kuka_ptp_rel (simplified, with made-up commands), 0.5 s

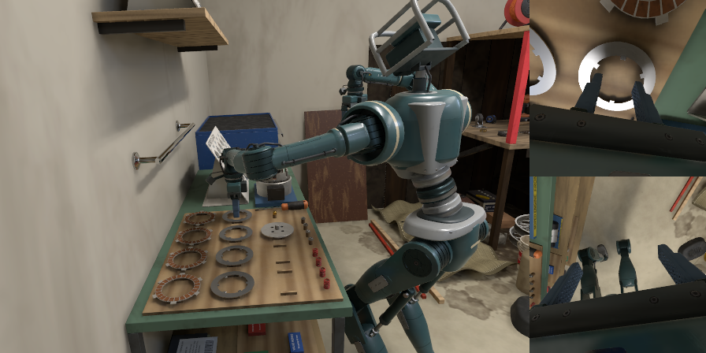R joints 115 43 -91 111 -67 98 -110, 388 -154 287, 0 0 -100, 0 -100 0, 110. L joints 67 67 -78 88 82 -82 76, 463 417 34, -1 0 -100, 82 -58 -1, 44. Torso joints 326. Base. Camera -531 1033 536, 76 -58 -30, -62 -79 -5

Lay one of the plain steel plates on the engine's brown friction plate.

L: PTP_REL {A1 -0.78, A2 -0.06, A3 -0.21, A4 0.05, A5 -0.65, A6 1.26, A7 0.23}
L: GRIP(59.3)
